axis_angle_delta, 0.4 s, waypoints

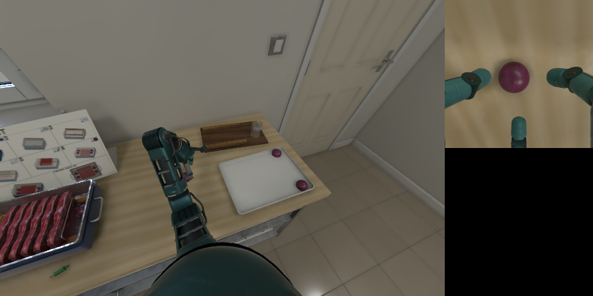R 509 160 73, -3 -2 -100, -90 43 2, 68, tips 0 -42 152, 37 21 153, -37 21 152. Base. Head 0 47. Camera 109 0 639, 68 0 -73, 0 -100 0

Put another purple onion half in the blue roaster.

position: -1.3 -0.2 -4.8; rotation: -0.02 -0.71 0.70 0.8; gripper: 6.8; thumb: 0.0 -0.1 0.0; index: 0.0 0.0 0.0; middle: -0.1 0.0 0.0
